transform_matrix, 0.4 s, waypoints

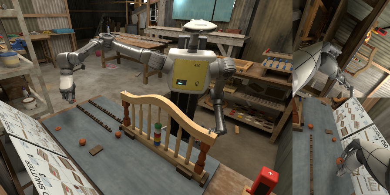R 487 -654 925, -9 -5 -99, 93 35 -10, 12, tips 16 31 122, 18 72 123, 7 47 72, -10 45 64. L 259 138 635, 32 -56 77, -84 22 50, 104, tips 9 10 133, 25 -112 135, 6 -113 135, -11 -113 131. Base. Camera 1168 -89 1395, -85 -17 -49, -20 98 2
right matrix: -0.352 0.932 -0.092 0.487 0.936 0.349 -0.047 -0.654 -0.012 -0.102 -0.995 0.925; gripper: 0.012; thumb: 0.016 0.031 0.122; index: 0.018 0.072 0.123; middle: 0.007 0.047 0.072; ring: -0.010 0.045 0.064
left matrix: 0.447 -0.837 0.315 0.259 0.801 0.218 -0.558 0.138 0.398 0.502 0.768 0.635; gripper: 0.104; thumb: 0.009 0.010 0.133; index: 0.025 -0.112 0.135; middle: 0.006 -0.113 0.135; ring: -0.011 -0.113 0.131
base: 0.000 0.000 0.000

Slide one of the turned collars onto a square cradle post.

right matrix: -0.730 0.677 -0.091 0.486 0.683 0.725 -0.088 -0.532 0.007 -0.127 -0.992 1.012; gripper: 0.000; thumb: 0.016 0.034 0.121; index: 0.018 0.070 0.123; ring: -0.010 0.044 0.064
left matrix: 0.447 -0.837 0.316 0.259 0.801 0.218 -0.557 0.138 0.398 0.502 0.768 0.635
